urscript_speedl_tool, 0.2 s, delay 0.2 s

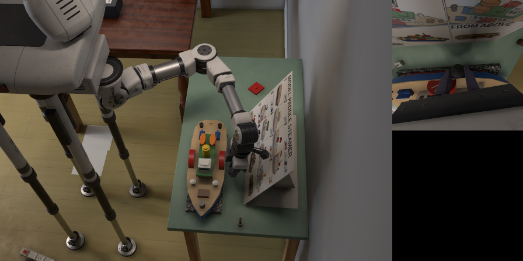R 33 1452 859, -20 98 -1, 7 0 -100, 30. Base. Camera 1528, -6 81 58, 100 7 0

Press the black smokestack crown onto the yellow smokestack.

speedl(in_tool([-0.162, -0.073, -0.150, 0.00, 0.00, 0.00]), a=5)
rq_move(209)
set_base([0.000, 0.000, 0.00])
